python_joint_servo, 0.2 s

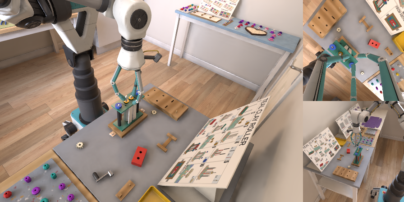R joints 134 35 -121 120 116 -71 144, 508 -113 197, -1 0 -100, 29 -96 0, 32, tips 0 -22 200, 20 11 200, -19 11 200. Torso joints 307. Base. Camera 835 -450 637, -41 60 -69, 76 64 10
arm.servo_j([2.341, 0.607, -2.118, 2.088, 2.030, -1.237, 2.519])
arm.gripper.move(0.032)
arm.move_thumb(0.000, -0.022, 0.200)
arm.move_index(0.020, 0.011, 0.200)
arm.move_middle(-0.019, 0.011, 0.200)
torso.move(0.307)
base.move(0.000, 0.000, 0.000)

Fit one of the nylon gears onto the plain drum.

arm.servo_j([2.250, 0.529, -2.077, 1.991, 1.999, -1.238, 2.321])
arm.gripper.move(0.033)
arm.move_thumb(0.000, -0.023, 0.199)
arm.move_index(0.020, 0.010, 0.200)
